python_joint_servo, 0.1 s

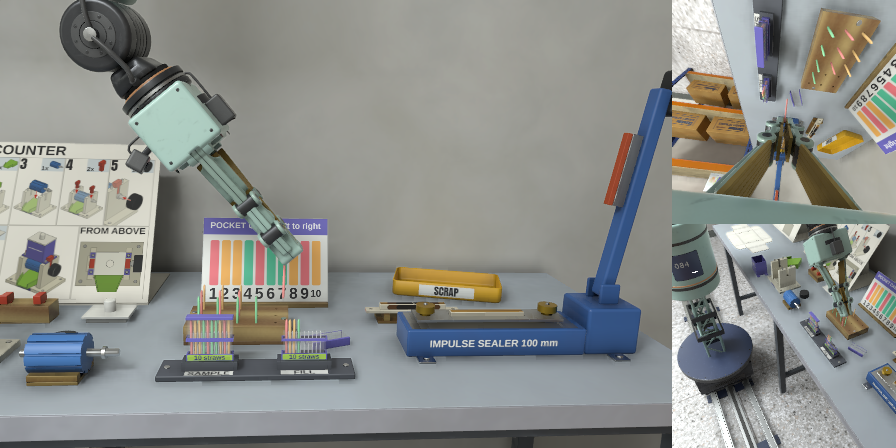R joints -42 49 125 47 -36 -6, 703 409 158, 64 0 -77, 0 100 0, 3. Torso joints 259. Camera 698 -339 332, 10 98 -19, 100 -9 3
arm.servo_j([-0.731, 0.853, 2.185, 0.823, -0.622, -0.111])
arm.gripper.move(0.003)
torso.move(0.259)

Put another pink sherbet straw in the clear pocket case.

arm.servo_j([-0.670, 0.854, 2.207, 0.743, -0.639, -0.083])
arm.gripper.move(0.004)
